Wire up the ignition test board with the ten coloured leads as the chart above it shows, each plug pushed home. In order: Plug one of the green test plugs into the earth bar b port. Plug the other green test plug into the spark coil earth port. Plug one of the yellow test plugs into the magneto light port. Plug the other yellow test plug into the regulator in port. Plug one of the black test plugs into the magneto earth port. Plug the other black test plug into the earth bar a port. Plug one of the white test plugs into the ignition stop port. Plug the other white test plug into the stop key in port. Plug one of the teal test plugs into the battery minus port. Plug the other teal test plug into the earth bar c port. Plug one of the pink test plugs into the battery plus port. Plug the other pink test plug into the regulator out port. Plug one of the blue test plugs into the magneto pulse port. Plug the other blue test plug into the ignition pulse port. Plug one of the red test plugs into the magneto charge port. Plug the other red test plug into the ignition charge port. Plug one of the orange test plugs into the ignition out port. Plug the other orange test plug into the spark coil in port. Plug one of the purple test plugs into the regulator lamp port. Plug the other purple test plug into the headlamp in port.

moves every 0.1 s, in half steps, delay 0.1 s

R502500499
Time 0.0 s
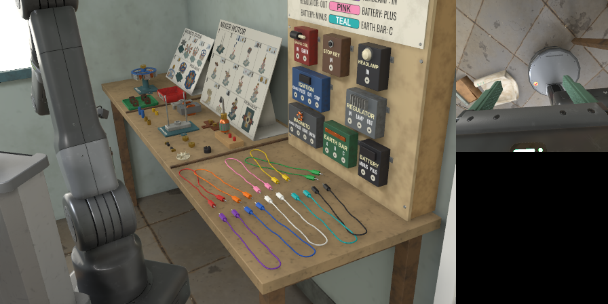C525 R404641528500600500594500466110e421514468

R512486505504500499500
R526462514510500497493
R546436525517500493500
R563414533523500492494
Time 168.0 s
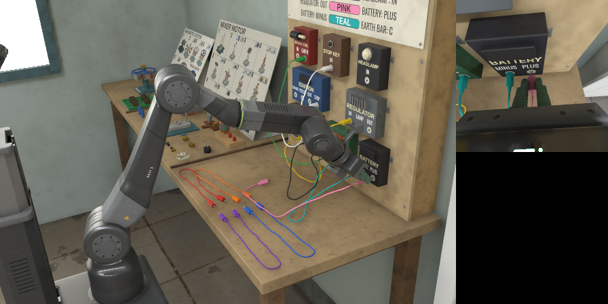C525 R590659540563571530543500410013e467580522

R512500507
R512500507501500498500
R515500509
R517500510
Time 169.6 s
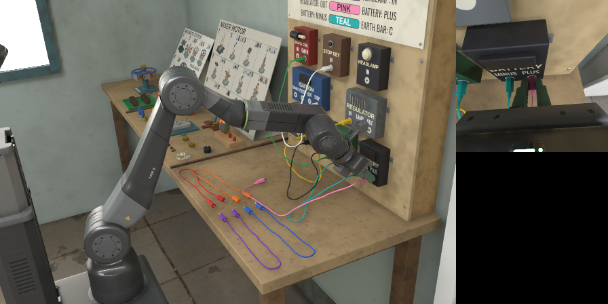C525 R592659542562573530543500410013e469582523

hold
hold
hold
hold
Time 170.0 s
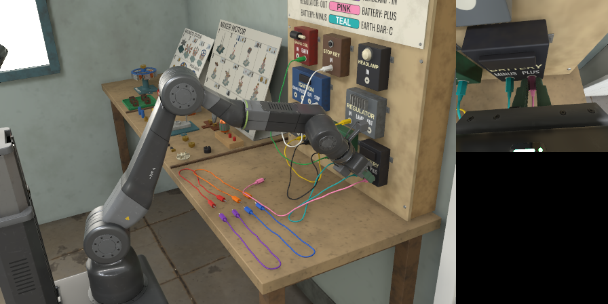C525 R592659542562573530543500410013e469582522

hold
hold
hold
hold
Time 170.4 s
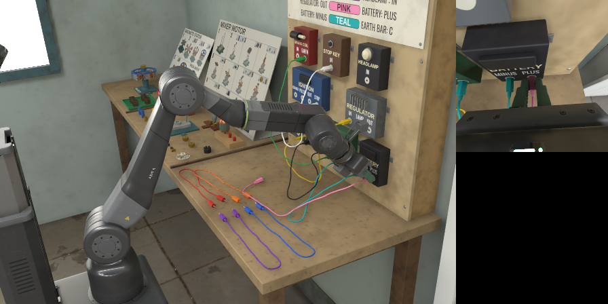C525 R592659542562573530543500410013e469582522

hold
hold
hold
hold
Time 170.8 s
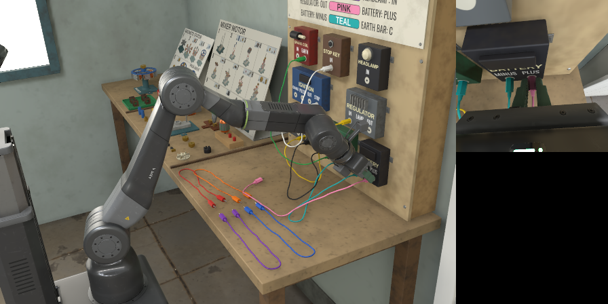C525 R592659542562573530543500410013e469582522

hold
hold
hold
hold
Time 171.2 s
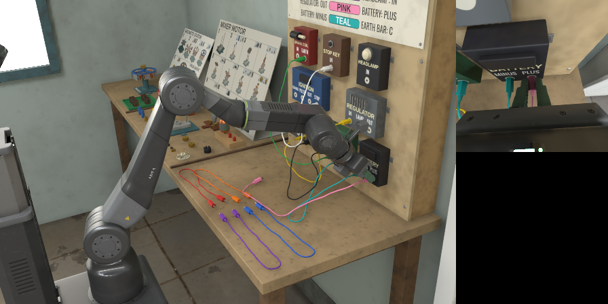C525 R592659542562573530543500410013e469582522

hold
R507502504501500498500
R508500506501500496500
R510500508500500494500
R513500509501500496500
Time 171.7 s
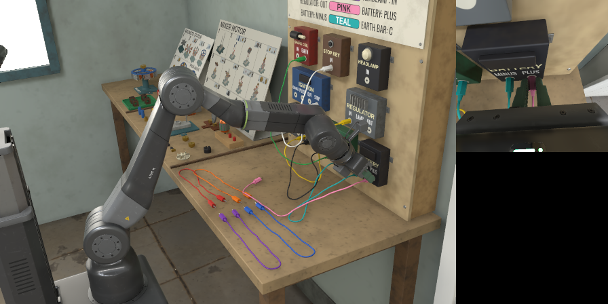C525 R592659542563572529543500410013e469582523

R515500509
R512500507
R507500504
R501500502
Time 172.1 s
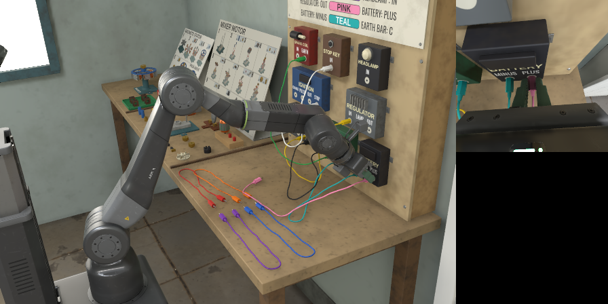C525 R592659542563572529542500409013e469582523

R498500501
R496500501501498498513
R496498501
hold
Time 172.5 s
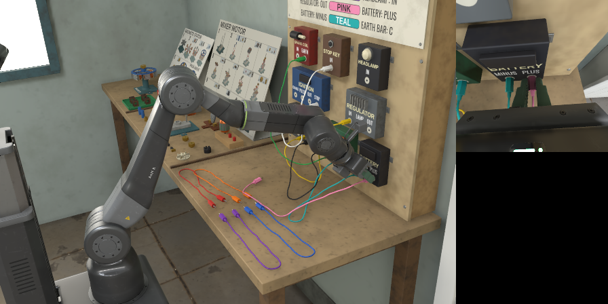C525 R592659541564571530543500410014e469581522

R496498501
R495496497
R488488493
R477476490500502500500
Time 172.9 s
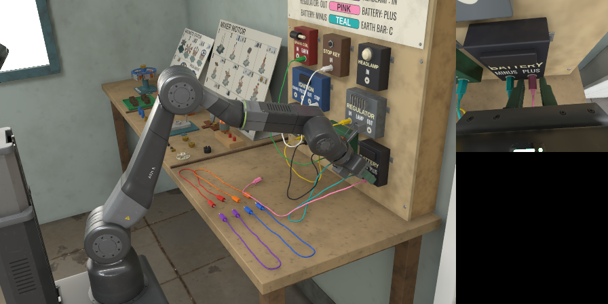C525 R591659541564571530543500410026e468581522

R458462482499502502500
R441454474497500505500
R421452467495500512500
R403462470491502519500
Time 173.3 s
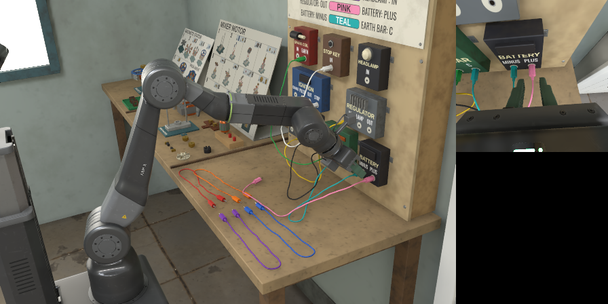C525 R581651537562573529543500410026e459576520

R394494497492502517500
R396526530496502509500
R404546552499502502500
R411550561501502498500
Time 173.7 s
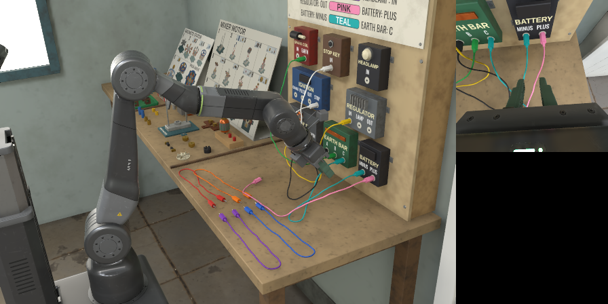C525 R559652538555580525541500409026e443569518

R414550564503502495500
R416546564503502495500
R416540566503502495500
R418532565503504495500
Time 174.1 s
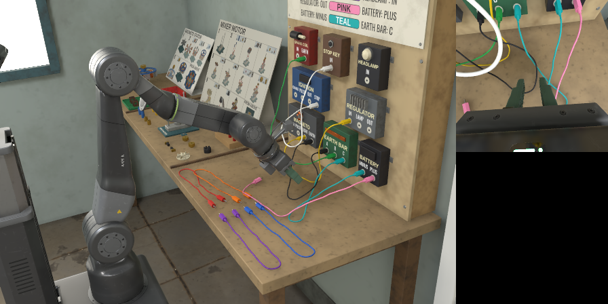C525 R540663553558577525539500408026e432567520

R423524560503502495500
R432516555503502495500
R437512552503502495500
R436512556503502495500
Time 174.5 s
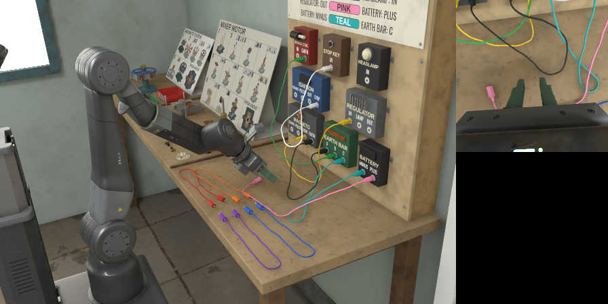C525 R524667566562575525538499407026e425566520

R439512558503502495500
R454518562505502495500
R473524563505502495500
R499524550
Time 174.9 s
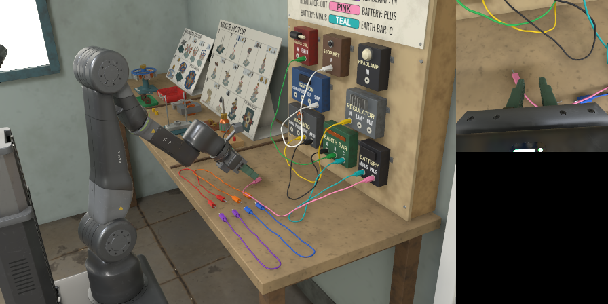C525 R512671579565572525536500407026e424566521

R519518532501502498500
R520510513
hold
hold
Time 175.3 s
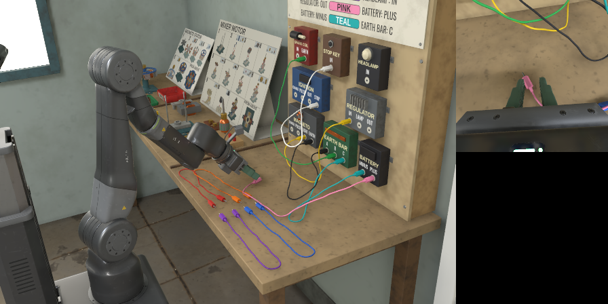C525 R514675585566571525535500406026e431568528

hold
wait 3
R502500499
hold
R501498498
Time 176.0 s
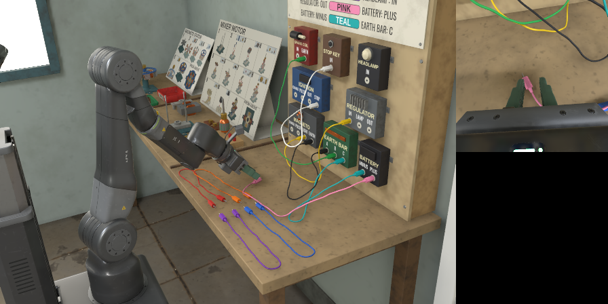C525 R515675585566571525535500406026e431568527

R499498498
hold
R501506504
R505520511500502500500
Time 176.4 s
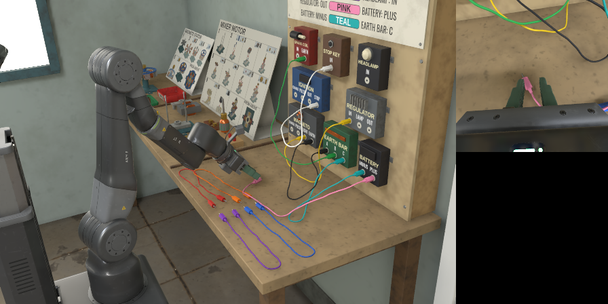C525 R515675585566571525535500406026e431568527

R506530513501504502500
R503530512501504502500
R502520506500502500500
hold
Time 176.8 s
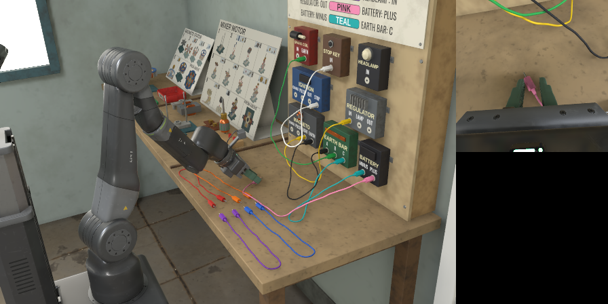C525 R516680588566571523533500406026e436570532

hold
hold
R500500500500500500474
hold
